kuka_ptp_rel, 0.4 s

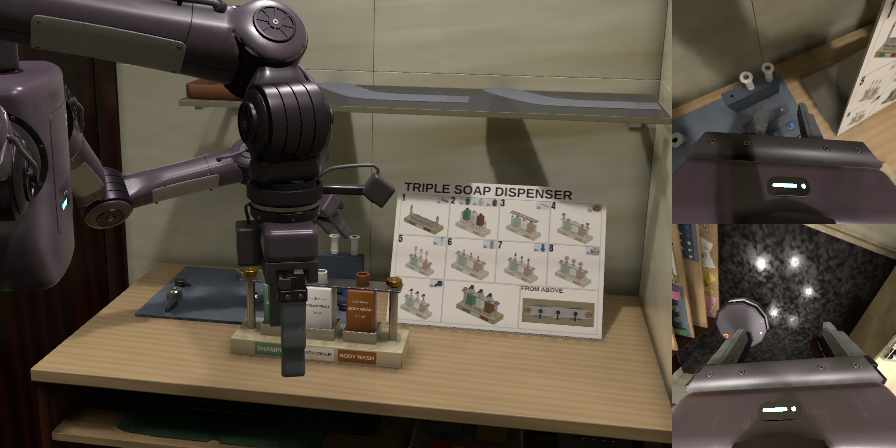R joints 0 135 -5 104 -71 42 109, 390 -469 368, 0 0 -100, 0 -100 0, 110. L joints 15 45 6 81 -37 -56 -108, 606 574 162, 55 42 -72, 61 -79 0, 39. Torso joints 757. Base. Camera 304 -1304 721, 15 95 -28, 99 -16 1

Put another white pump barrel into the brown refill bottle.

R: PTP_REL {A1 0.15, A2 -0.03, A3 -0.09, A4 0.08, A5 -0.03, A6 -0.02, A7 -0.03}
L: PTP_REL {A1 16.15, A2 1.42, A3 -9.18, A4 -24.52, A5 4.37, A6 13.64, A7 -12.63}
